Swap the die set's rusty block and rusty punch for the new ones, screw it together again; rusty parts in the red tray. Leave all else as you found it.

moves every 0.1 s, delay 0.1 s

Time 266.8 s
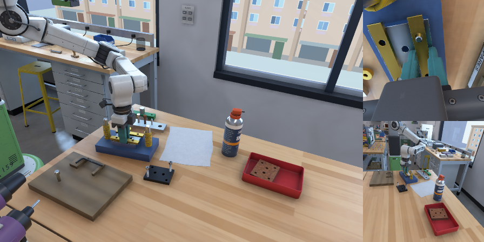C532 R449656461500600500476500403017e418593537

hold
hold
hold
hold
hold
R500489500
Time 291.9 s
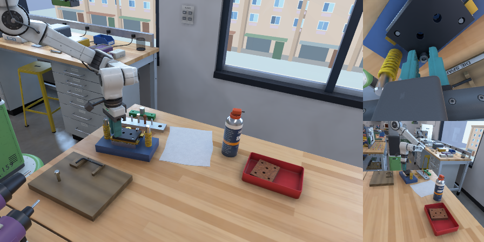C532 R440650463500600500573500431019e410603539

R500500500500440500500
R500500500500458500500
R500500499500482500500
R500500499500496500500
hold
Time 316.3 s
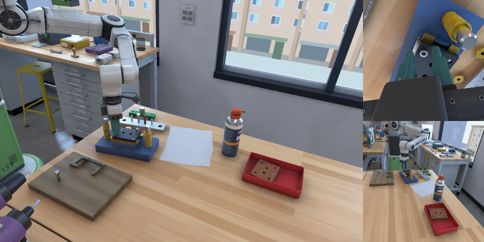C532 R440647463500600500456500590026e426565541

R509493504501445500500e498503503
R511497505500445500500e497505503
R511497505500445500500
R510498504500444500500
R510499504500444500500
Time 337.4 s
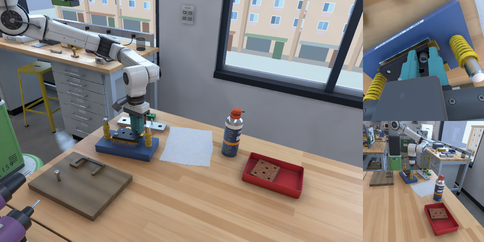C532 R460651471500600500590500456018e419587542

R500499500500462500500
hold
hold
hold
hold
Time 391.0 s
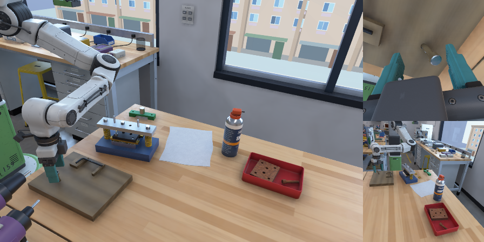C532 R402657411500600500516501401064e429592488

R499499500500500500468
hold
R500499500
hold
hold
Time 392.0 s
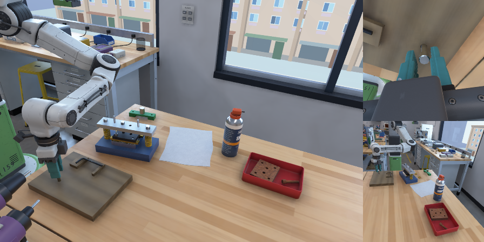C532 R402656411500600500516500401023e429592488

R499500500
hold
hold
hold
hold
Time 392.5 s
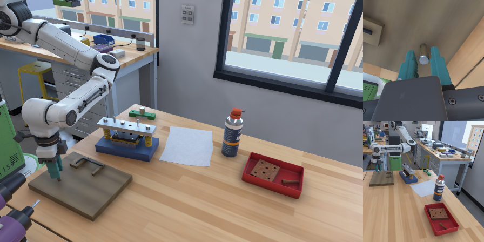C532 R402657411500600500516500401023e429592488

R500500499500500500484
hold
hold
hold
hold
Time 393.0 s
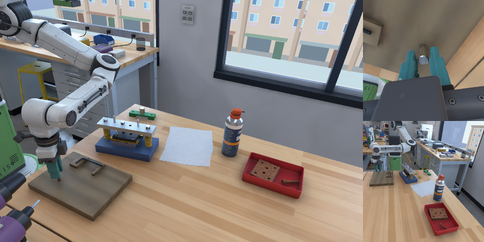C532 R402657410500600500516501401017e429592488

hold
hold
hold
R499488501
R500476501e506487500
R506470504e508483504
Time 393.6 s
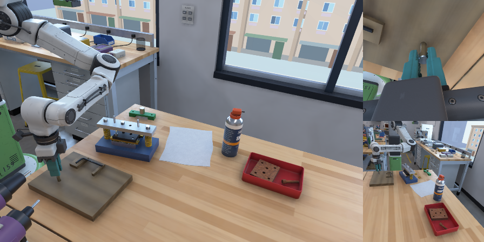C532 R402654411500600500515500401014e429592488

R512471510e508484511
R526472522e508484526
R538474532e508482541
R545476539e505481549
R545478542500500500500e501483550
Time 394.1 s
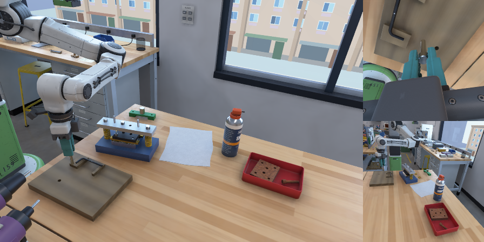C532 R415639421500600500516500401014e433583498

R543479544e498483549
R543480546e495483549
R542479547e493481546
R540480548e490483544
R538485549e487486543
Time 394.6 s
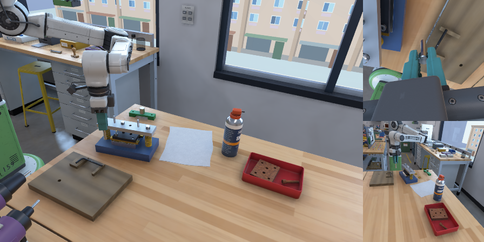C532 R438628444500600500515500401014e432574524

R536491549e485491539
R530499542e486495531
R522505532e489499521
R512505518
hold
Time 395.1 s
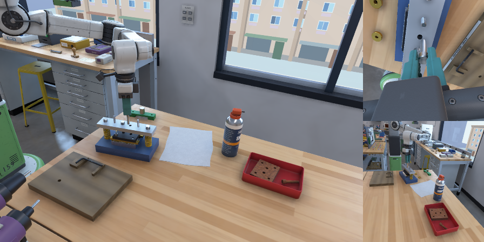C532 R453627465499600500516500401014e426570542

hold
hold
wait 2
R499501500
R500503500
R500504499499500500500
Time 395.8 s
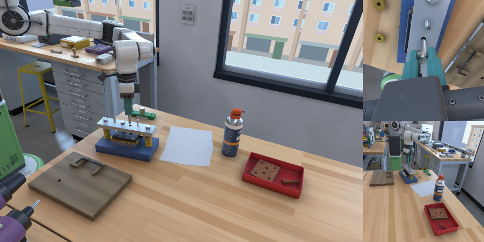C532 R454627466500600500516500401014e426570543

R500505499
R499506500
R500506500
R500506500
R500505500
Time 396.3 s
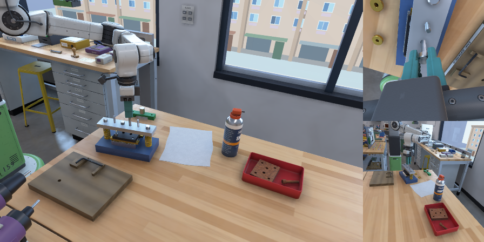C532 R454630465500600500516500401014e425572543

R499505500
R499506500
R500506500
R500505500
R500505500
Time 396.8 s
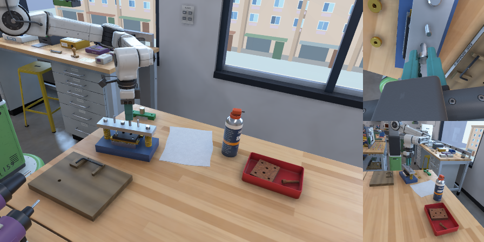C532 R454633465500600500516500401014e424574543

R499506500
R499506500
R500505500
R500505500
R500505499
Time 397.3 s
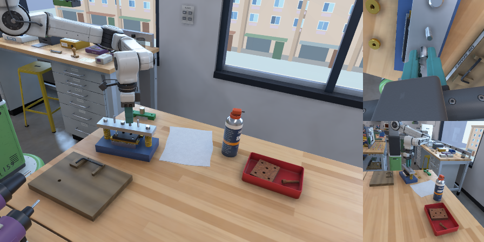C532 R454636466500600500516500401014e424576542

R499505499
R499506500
R499506500
R500506500e500500500
R500505500
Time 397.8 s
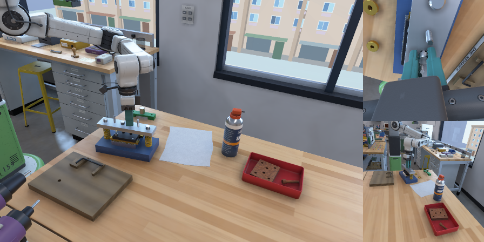C532 R454639465500600500516500401014e424577542

R500505499
R499504499
hold
hold
R500500500500500500500
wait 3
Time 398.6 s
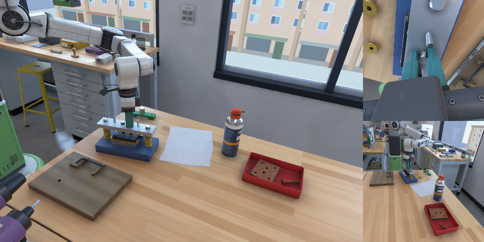C532 R454641465500600500516500401014e424577542

hold
hold
hold
hold
R500500500500500500518
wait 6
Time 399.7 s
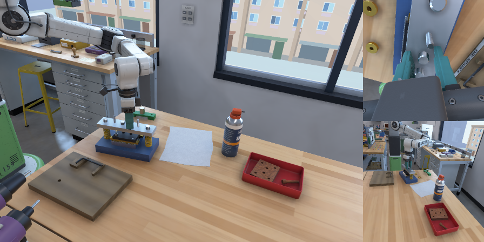C532 R454641465500600500516500401032e424577542

hold
R499489500
R499478502500500500517
R500473514500502500500
R500479529500505500500
R501496546500508500500e477494535
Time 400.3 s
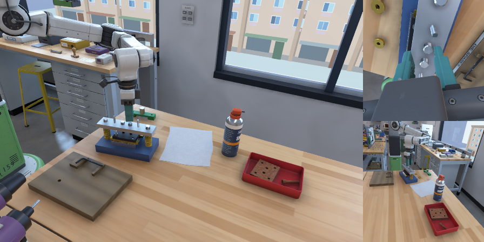C532 R454633469500600500514500401036e423574544

R501513558500510500500e468499541
R501522564500511500500e463502541
R501524565500511500500e461505537
R501525564500511500500e461506532
R501527564500511500500e463505527
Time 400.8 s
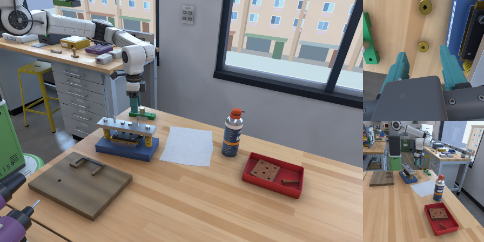C532 R455641500500600500495500400049e408574564

R501528563500511500500e465505523
R501528560500511500500e469506518
R500526548500509500500e477508511
R500521534501506500500e485506506
R500512517e493503503
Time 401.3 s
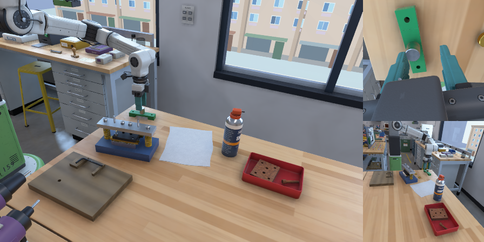C532 R456654528500600499478499402049e391577575

R500504506500501500500
hold
hold
hold
R500511500
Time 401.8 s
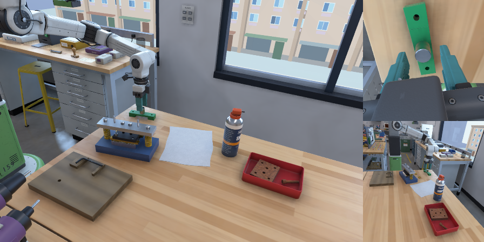C532 R456657532500600499476499403049e389578576

R501521500
R500525500
R500521500
R500513500
hold
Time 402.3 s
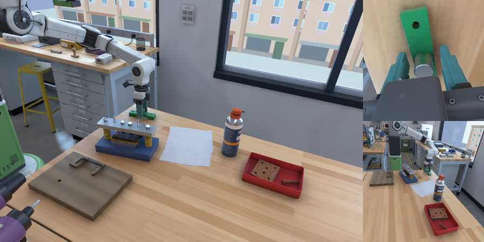C532 R456667532500600499476499403049e389583574

R500500500
R500500500501500499474
hold
R499499500500500500500
hold
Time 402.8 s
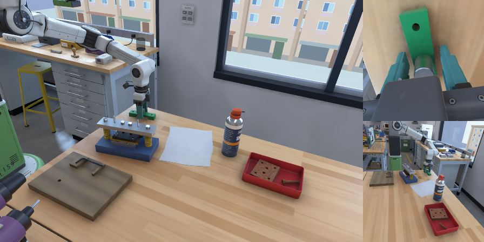C532 R457667532501600500476500403049e389584573

R500500500
hold
hold
hold
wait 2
R500488497
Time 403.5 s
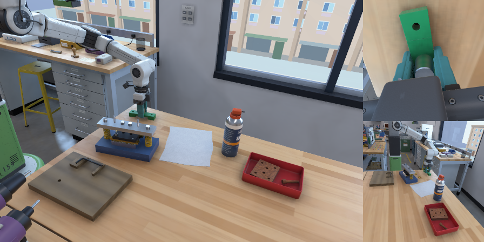C532 R456667533500600500476500403032e389584573

R500476491e505485503
R502465476
R502461461
R501461449
R500462444e530487485
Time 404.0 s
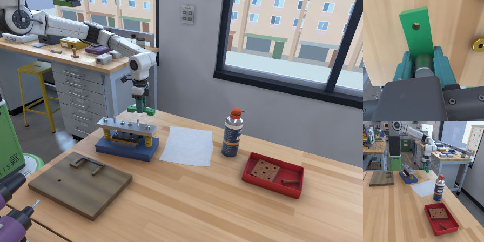C532 R457654521500600500476500403032e394578573

R498464442e533486481
R497464442e534487477
R495464442e534489473
R494465442e533488472
R492468442e534489466
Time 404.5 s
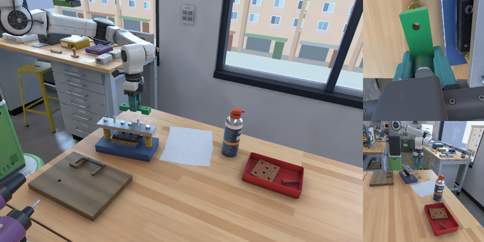C532 R455636490500600500476500403032e410572562

R490474443e532490464
R491486454500499500500e525495468
R493497467e517500475
R497501483e508502487
Re502502496
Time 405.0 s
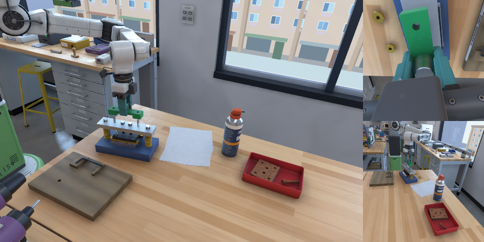C532 R450628467500600500477500403032e424569546

hold
hold
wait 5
R500498501
R500500501
R500502500
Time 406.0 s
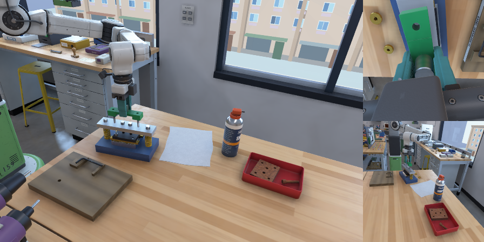C532 R450629466500600500477500403032e424569545

R500503500
R500503500
R499504500
R499504500
R499504500
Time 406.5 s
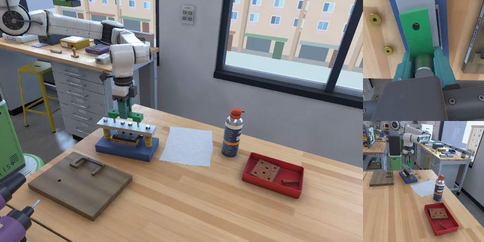C532 R450631466500600500477500403032e424571545

R500504500
R500504500
R500503500
R500503500e500499501
R500503500e500499501
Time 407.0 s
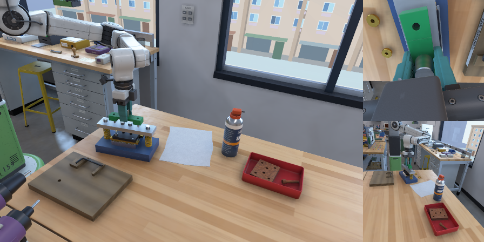C532 R450634467500600500477500403032e424573544

R499503500e500501499
R499504500e500503498
R500504500e500502499
R500504500e500502499
R500503500e499502501
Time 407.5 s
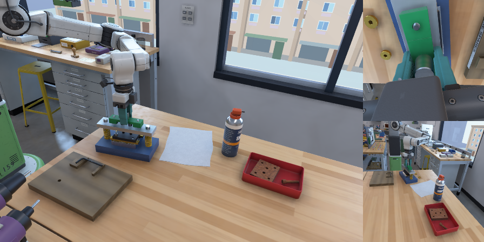C532 R450637467500600500477500403032e423574544

R499501500e500501499
hold
hold
R500498500
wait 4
R500500500500500500517
hold
hold
hold
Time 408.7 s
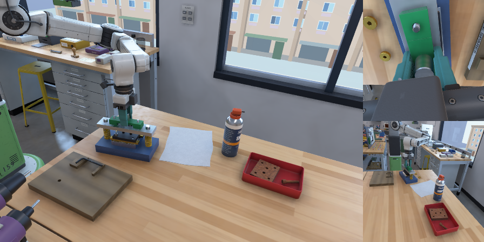C532 R450639466500600500477500403032e423574544

hold
hold
R499499500
hold
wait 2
R500490500
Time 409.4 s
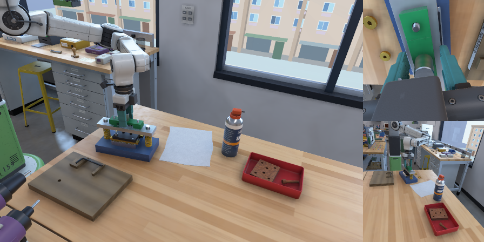C532 R450638466500600500477500403049e423574544

R500480500
R501473501500499500500
R503472506500495500493
R510475518500483500500e496486511
R518483530500472500500e491491516
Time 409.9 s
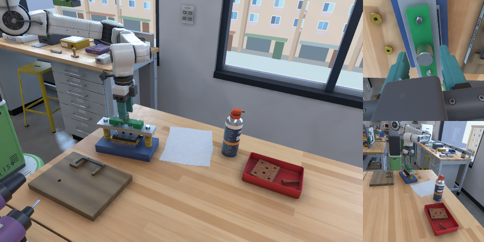C532 R451629467500600500479500402049e424570545

R521504534500467500500e487503517
R520526532500468500500e485515515
R517543529500472500500e485526509
R515551526500475500500e486529505
R514554522500478500500e488529501
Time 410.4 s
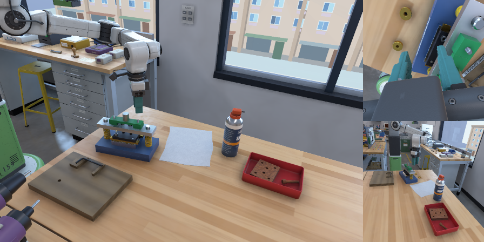C532 R461634483500600500532500405042e418574553

R513551521500480500500e489527499
R509540516500485499500e491521499
R506527511500489499500
R503513506
R501504502
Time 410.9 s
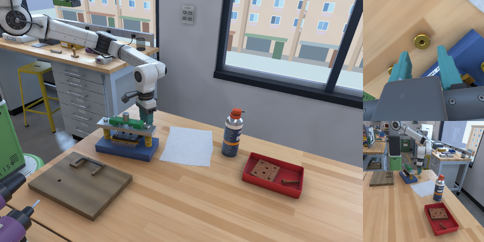C532 R467656492500600500559500419042e412586553

hold
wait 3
R500499499
hold
hold
hold
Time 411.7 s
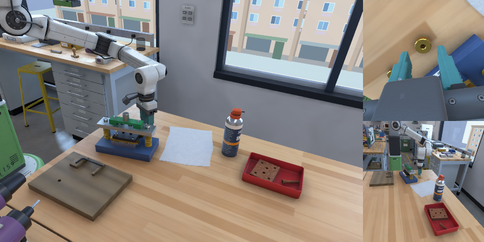C532 R467659493500600500561500421042e412586553

R500511500
R500522500
R499526499
R499521499
R500513500
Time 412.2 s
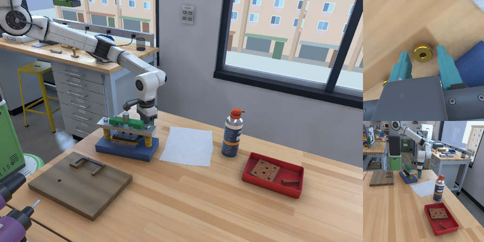C532 R467667492500600500561500421042e411590551

hold
hold
R500499500501500500479
hold
hold
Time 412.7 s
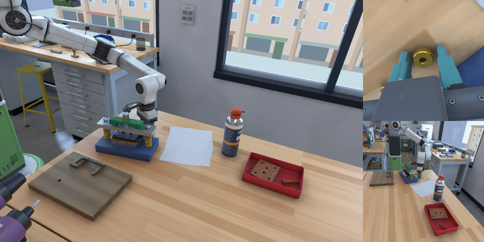C532 R467669492500600500561500421042e411592550

hold
hold
hold
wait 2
R500488500e502491504
R500476500
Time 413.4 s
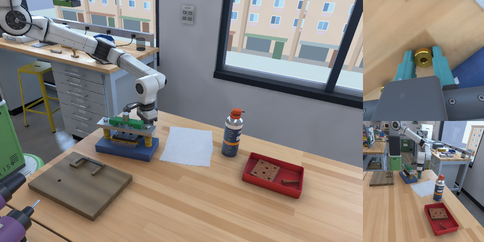C532 R467669493500600501561500421029e411592550

R499469499499499500500
R499468497499497500500
R499465490500490501500
R498462482501481501500e511485496
R495457470500470500500e516486489
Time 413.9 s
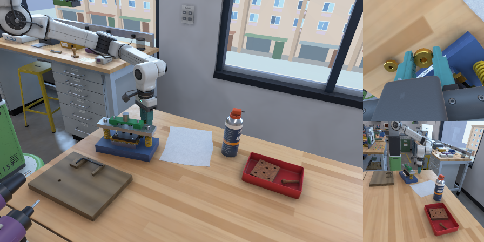C532 R467652490500600500569500427029e413585553

R494452462500461500500e519487483
R493453456500455500500e522490475
R493459455500454500500e522492471
R494476461500460500500e517498473
R496493471500470500500
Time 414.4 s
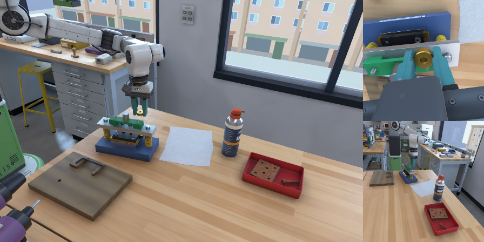C532 R463630469500600500600500491029e423579543

R498502484500483500500
hold
hold
hold
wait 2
R499501500
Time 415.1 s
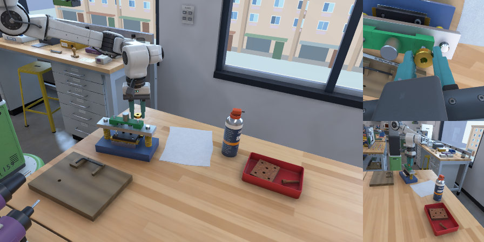C532 R463630463500600500599500512029e425580536

hold
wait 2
R500500500
R500501500
R500503500
R500505500
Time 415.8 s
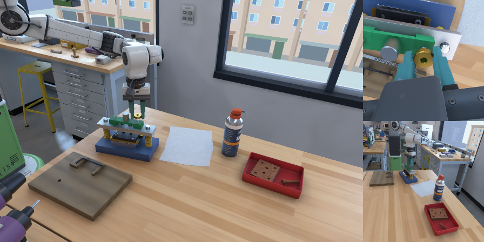C532 R462630463500600500599500512029e425581537

R500505500
R500505500
R500505500
hold
R500501500
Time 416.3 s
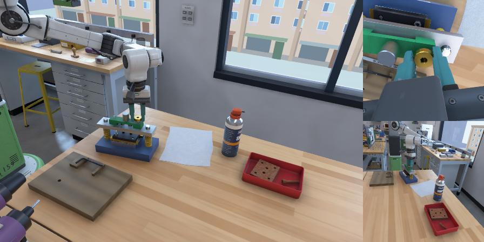C532 R462633463500600500599500512029e425582536

hold
hold
R500500500
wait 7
R500500500500524500504
R500501500500549500500e503489503
R500501500500561500500
R500501500500562500500e503487503
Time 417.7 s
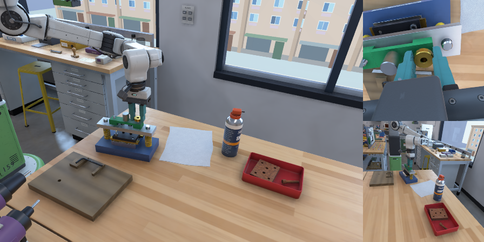C532 R462633463500600500595500468029e425580537

R500501500500562500500
R500501500499562500500e503488502
R500501500499563500500
R500501500499563500500e503488501
R500501500500562500500
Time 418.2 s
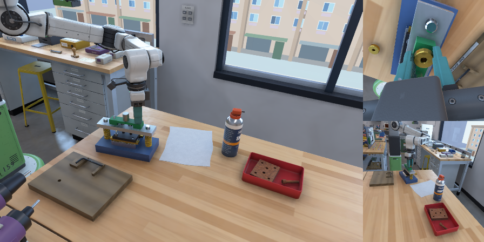C532 R462633464500600500512500401029e427574538

R500501500500562499500
R500501500499562500500e502490501
R500501500499562500500
R500501500500562500500
R500501500500563500500e502493499
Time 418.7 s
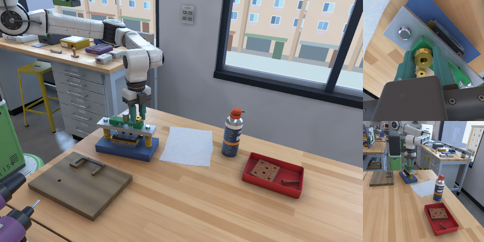C532 R462633464500600500416500445029e428569538

R500501500499563500500
R500501500499562500500e501492501
R500501500500562500500
R500501500500562500500
R500501500500562500500e501494500
